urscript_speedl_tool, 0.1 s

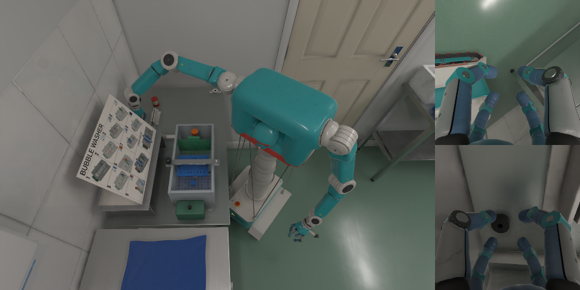R -498 1036 938, -10 99 -2, 68 5 -73, 44, tips 0 -28 123, 28 0 123, 0 29 123, -28 0 123. L 454 1470 373, -41 88 -25, 24 -16 -96, 40, tips 0 27 123, 26 0 123, 0 -26 123, -26 0 123. Base. Camera 1883, -1 81 59, 100 1 0

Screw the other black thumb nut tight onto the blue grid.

speedl(in_tool([-0.062, -0.006, 0.069, -0.01, -0.01, -0.09]), a=5) # right
rq_move(167) # right
set_thumb([0.000, 0.000, 0.000]) # right
set_index([0.000, 0.000, 0.000]) # right
set_middle([0.000, 0.000, 0.000]) # right
set_ring([0.000, 0.000, 0.000]) # right
speedl(in_tool([0.000, 0.000, 0.000, 0.00, 0.00, 0.00]), a=5) # left
rq_move(175) # left
set_thumb([0.000, 0.000, 0.000]) # left
set_index([0.000, 0.000, 0.000]) # left
set_middle([0.000, 0.000, 0.000]) # left
set_ring([0.000, 0.000, 0.000]) # left
set_base([0.000, 0.000, 0.00])
